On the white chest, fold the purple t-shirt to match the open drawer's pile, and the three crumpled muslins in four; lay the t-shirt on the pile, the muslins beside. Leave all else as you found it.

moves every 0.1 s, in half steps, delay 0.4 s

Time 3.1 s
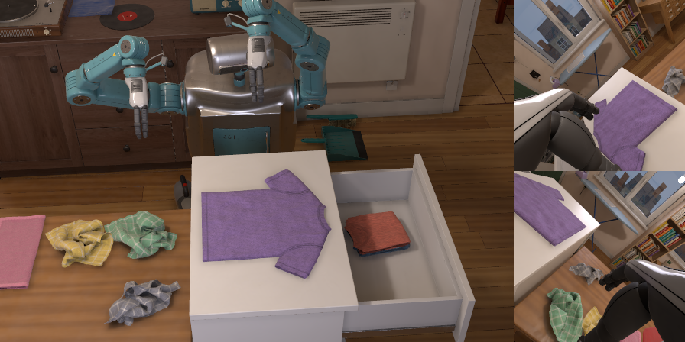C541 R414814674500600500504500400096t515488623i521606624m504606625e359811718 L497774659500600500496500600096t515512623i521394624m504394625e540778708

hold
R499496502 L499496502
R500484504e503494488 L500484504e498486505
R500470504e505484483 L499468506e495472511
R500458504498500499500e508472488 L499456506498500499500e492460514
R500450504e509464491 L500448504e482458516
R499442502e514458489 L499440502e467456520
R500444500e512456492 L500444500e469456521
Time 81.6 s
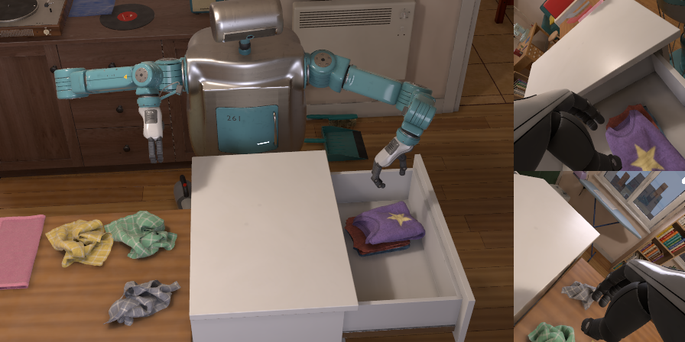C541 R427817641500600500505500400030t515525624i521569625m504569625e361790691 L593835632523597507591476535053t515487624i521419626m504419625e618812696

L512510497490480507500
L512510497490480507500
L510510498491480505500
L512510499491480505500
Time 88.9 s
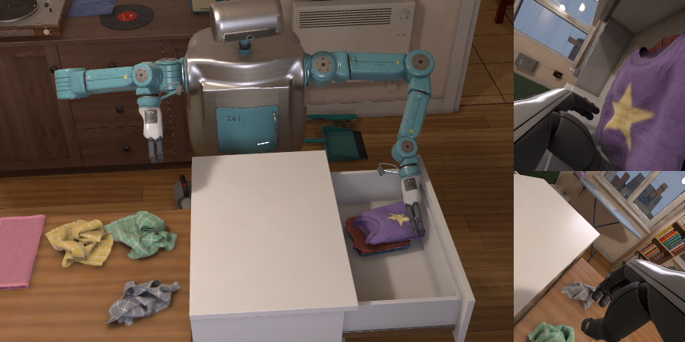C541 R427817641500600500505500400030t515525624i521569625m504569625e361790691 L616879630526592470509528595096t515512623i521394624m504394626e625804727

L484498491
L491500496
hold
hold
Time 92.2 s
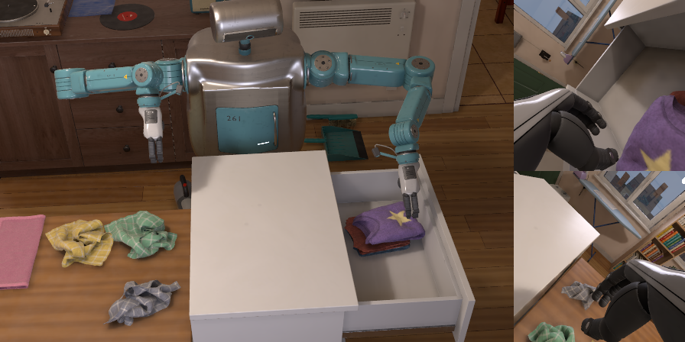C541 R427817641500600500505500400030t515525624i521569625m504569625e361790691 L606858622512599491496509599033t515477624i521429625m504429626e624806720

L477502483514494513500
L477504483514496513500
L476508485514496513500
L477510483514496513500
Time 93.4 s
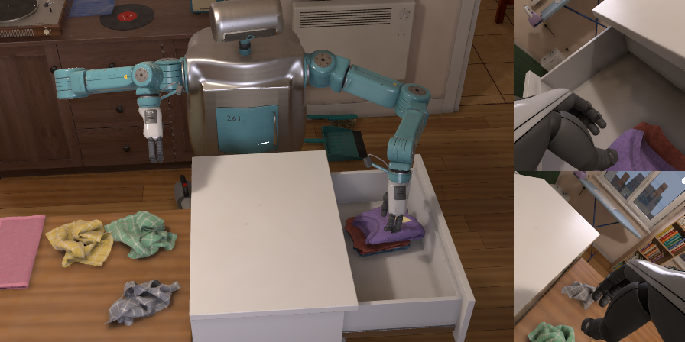C541 R427817641500600500505500400030t515525624i521569625m504569625e361790691 L589861613485596523487475596034t515478624i521429625m504429626e617815695

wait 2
L503508499503500499500
L504516500504498500500
L504526500507496499500
L504532500509496500500
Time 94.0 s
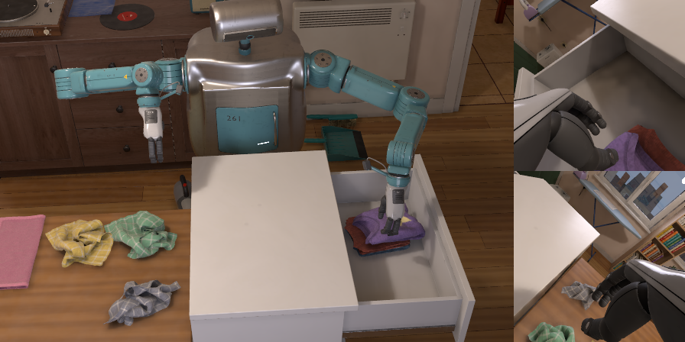C541 R427817641500600500505500400030t515525624i521569625m504569625e361790691 L587862612482595525486473595034t515478624i521429625m504429626e615816693

L503536499511496500500
L502536501509494500500
L502536501507496499500
L501536503505498498500
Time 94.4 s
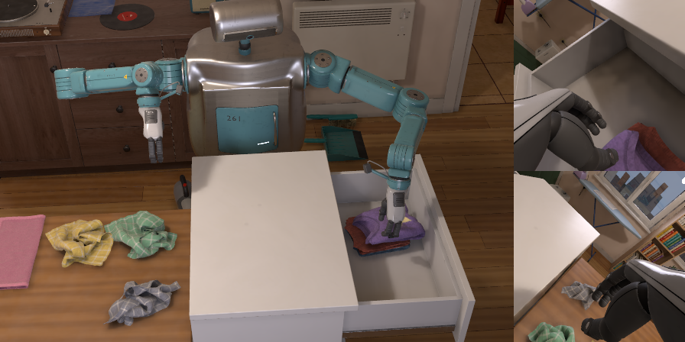C541 R427817641500600500505500400030t515525624i521569625m504569625e361790691 L588865612482595527485470594034t515478624i521429625m504429626e615817692

L501536503
L501534503
L501528503
L498522504
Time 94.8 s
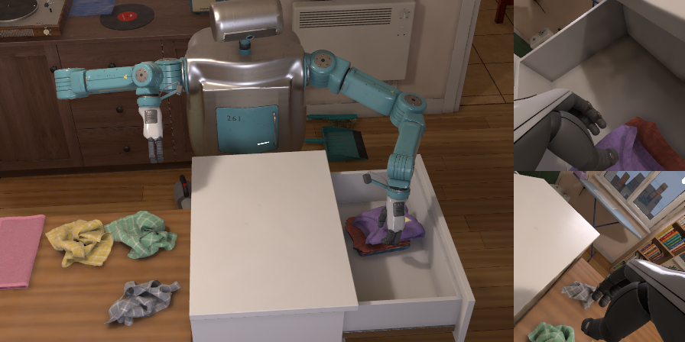C541 R427817641500600500505500400030t515525624i521569625m504569625e361790691 L588871613481593533482464592034t515478624i521429625m504429626e613819689

L499512502
hold
hold
hold
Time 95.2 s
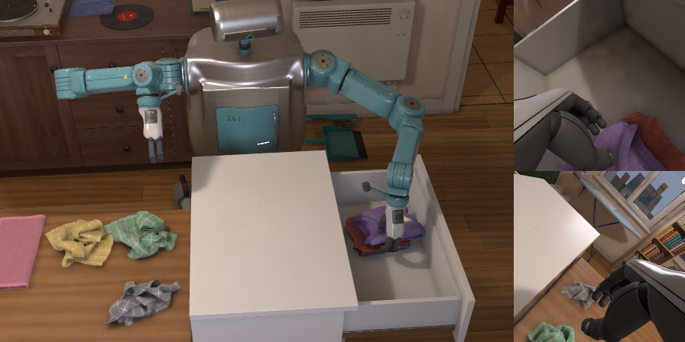C541 R427817641500600500505500400030t515525624i521569625m504569625e361790691 L589879613482592534481463591034t515478624i521429625m504429626e612822689

L499500502t500495500i500505500m500505500
L500500504
L499502506i500505500m500506500
L499502506t500496500i500505500m500506500
L498502505t500496500i500505500m500506500
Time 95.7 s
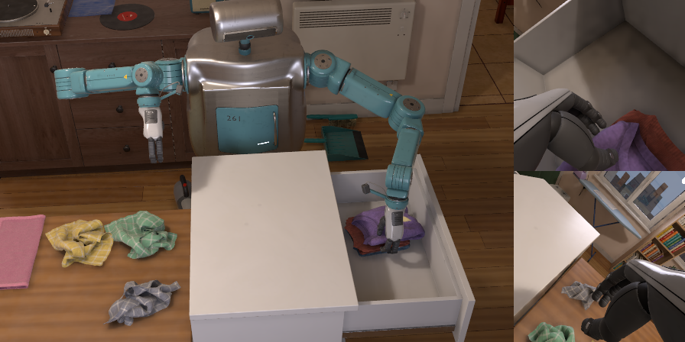C541 R427817641500600500505500400030t515525624i521569625m504569625e361790691 L589881614482592534481463591034t515478624i521429625m504429626e612822690

L498500505t500496500i500505500m500506500
L499502506t500496500i500505500m500506500
L499502506502498501500t500496500i500505500m500506500
L499502506t500496500i500505500m500506499
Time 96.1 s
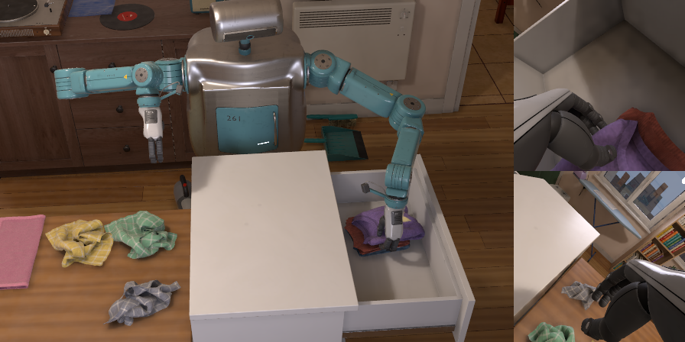C541 R427817641500600500505500400030t515525624i521569625m504569625e361790691 L589881615482592534481463591021t515472624i521435625m504437626e613822690

L499502506500500500500t500495500i500506500m500506499
L499502506t500495500i500506500m500506500
Lt500494500i500507500m500505500
Lt500493500i500507499m500506500
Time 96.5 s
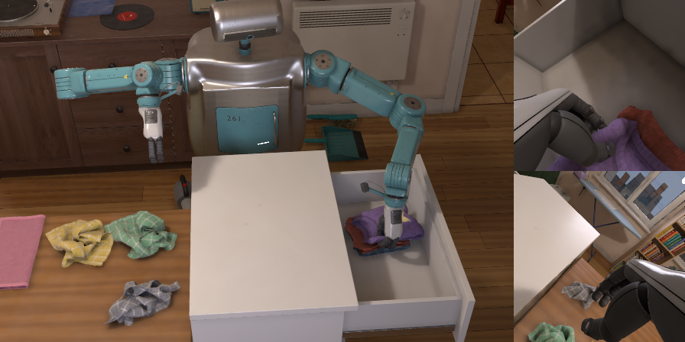C541 R427817641500600500505500400030t515525624i521569625m504569625e361790691 L588881616481592535480462590010t516468624i521441626m504443626e613822691

Li500508498m500506499
Lt501482494i499513495m500508496
Lt503467486i497521490m501513493
Lt505458478i496527486m502517490
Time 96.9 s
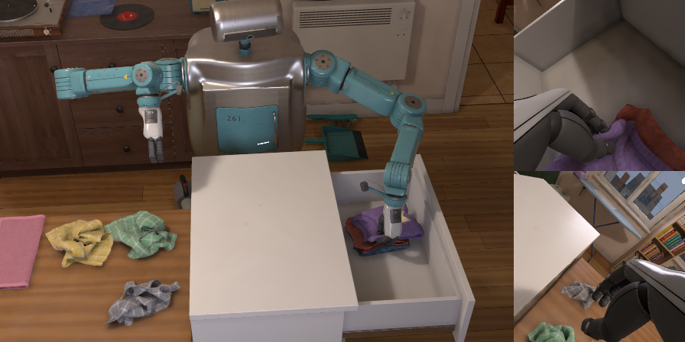C541 R427817641500600500505500400030t515525624i521569625m504569625e361790691 L588882617482592534481462591004t515466626i521446627m504448627e614822692

hold
Lt505459479
hold
hold
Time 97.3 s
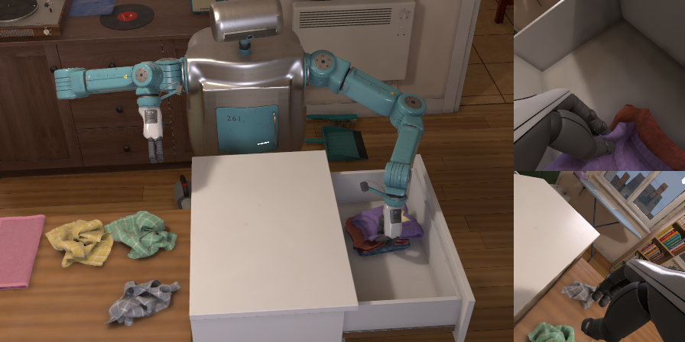C541 R427817641500600500505500400030t515525624i521569625m504569625e361790691 L588882617482592534481462591001t515465626i522450626m502449627e614822692

L498496499
L496490498
L495482498
L495478496
L494476495t505458479
L494478495
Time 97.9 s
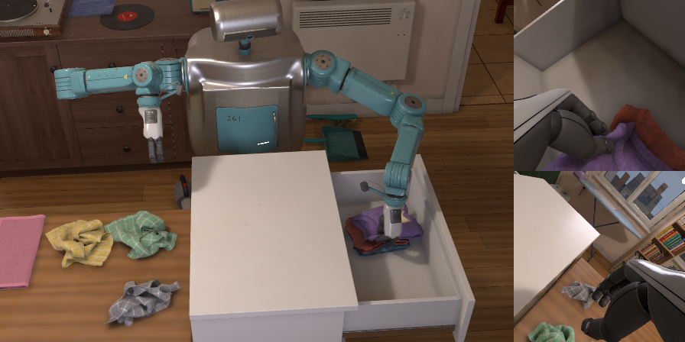C541 R427817641500600500505500400030t515525624i521569625m504569625e361790691 L588882617482592534481462591000t515465626i522450626m503449627e614822692

L495482496
L497486497
L496492498
hold
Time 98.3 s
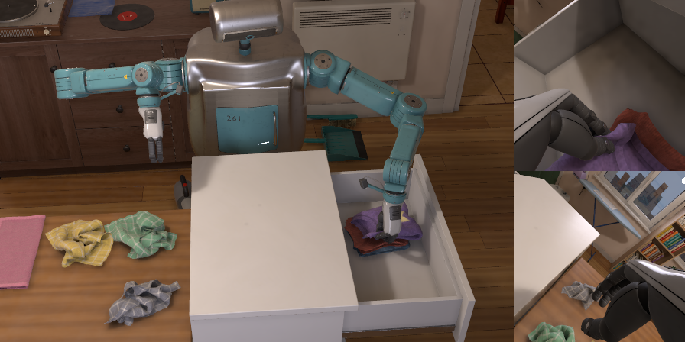C541 R427817641500600500505500400030t515525624i521569625m504569625e361790691 L587878616482592534481462591000t515465626i522450626m503449627e613821691

hold
hold
L498500499500498500500
L495498498502496501500
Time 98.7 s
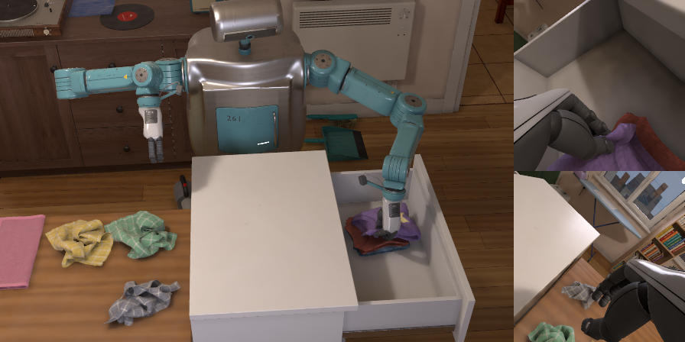C541 R427817641500600500505500400030t515525624i521569625m504569625e361790691 L586874615482592534481462591000t515465626i522450626m503449627e613820691

L488498497501494503500
L486498498501492503500
L484498497501490503500
L485498495501490503500
L485498495501490503500e497494492
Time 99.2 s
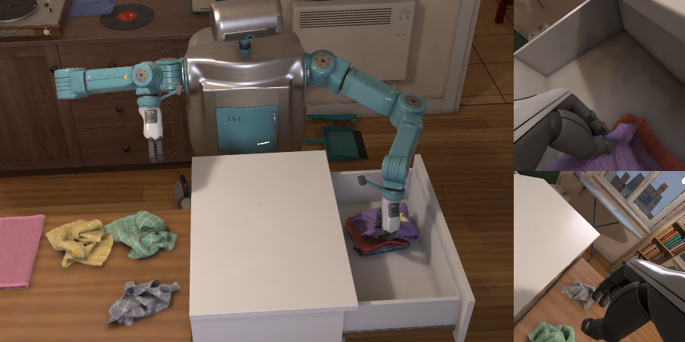C541 R427817641500600500505500400030t515525624i521569625m504569625e361790691 L585874615481592534480462590000t515465626i522450626m503449627e613820690

L486498496501490503500
L488498497
L490500498500496500500
L496500500500496500500
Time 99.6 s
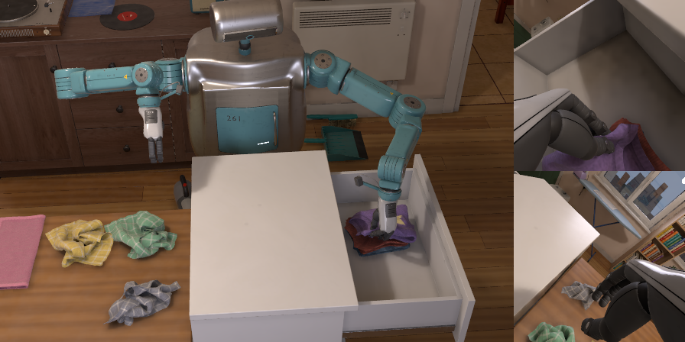C541 R427817641500600500505500400030t515525624i521569625m504569625e361790691 L583874615477591534475461589000t515465626i522450626m503449627e612821689

hold
hold
hold
L499504502
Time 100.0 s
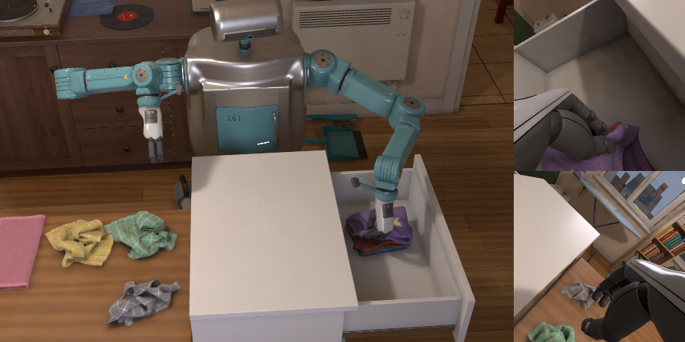C541 R427817641500600500505500400030t515525624i521569625m504569625e361790691 L579873614474591533470460587000t515465626i522450626m503449627e612820688

L498510504
L498516504
L499518506
L499518508
L499518508
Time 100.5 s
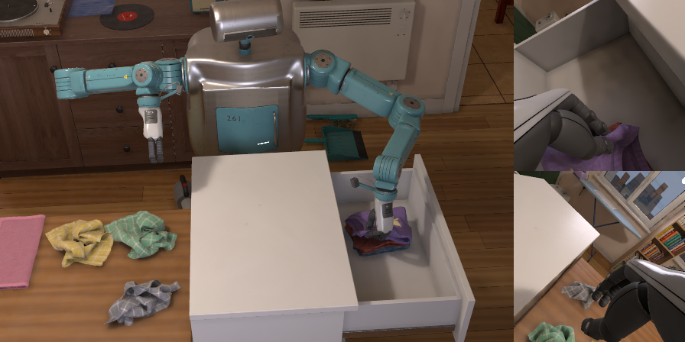C541 R427817641500600500505500400030t515525624i521569625m504569625e361790691 L579874614474591533470460587000t515465626i522450626m503449627e612820688

L498516505
L498512504
hold
hold
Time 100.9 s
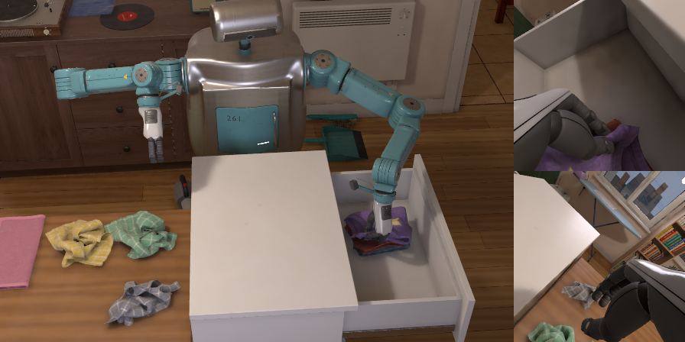C541 R427817641500600500505500400030t515525624i521569625m504569625e361790691 L579877615474591533470460587000t515465626i522450626m503449627e612821689

L500502500
hold
hold
hold
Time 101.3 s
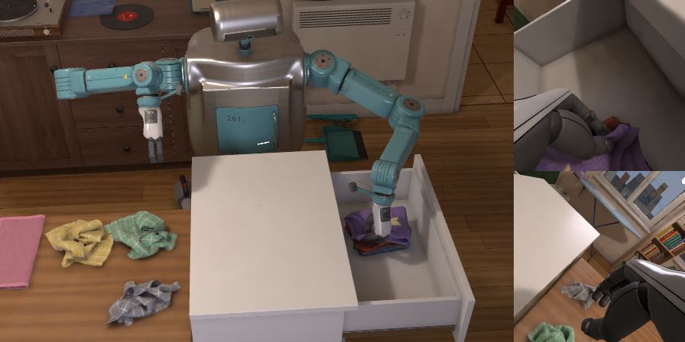C541 R427817641500600500505500400030t515525624i521569625m504569625e361790691 L579879616474591533470460587000t515465626i522450626m503449627e612822690

L502494495t505462481i497523488m502514491
L504486486t502480491i499504497m501501496
L506476481498502499500t501503498i500486501m501490497
L506468481497504497500t501514499i500484499m501484499
L508460486494508495500t500518500i499479499m501484499
L507458490492510492500i500486499m500486500
